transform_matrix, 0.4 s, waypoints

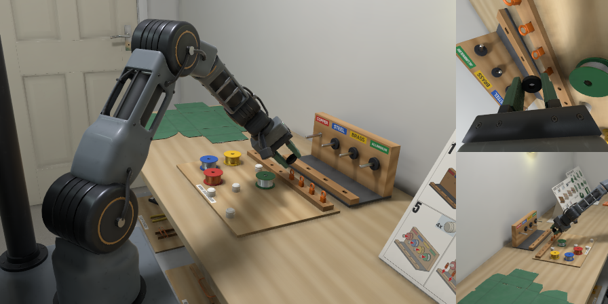R 595 226 893, 66 -24 -71, -65 31 -70, 32. Base. Camera -4 -639 1314, 40 84 -37, 90 -43 2
matrix: -0.385 -0.647 0.658 0.595 -0.922 0.306 -0.238 0.226 -0.047 -0.698 -0.714 0.893; gripper: 0.032
base: 0.000 0.000 0.000

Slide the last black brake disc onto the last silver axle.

matrix: -0.199 -0.369 0.908 0.628 -0.980 0.065 -0.188 0.285 0.010 -0.927 -0.374 0.900; gripper: 0.000
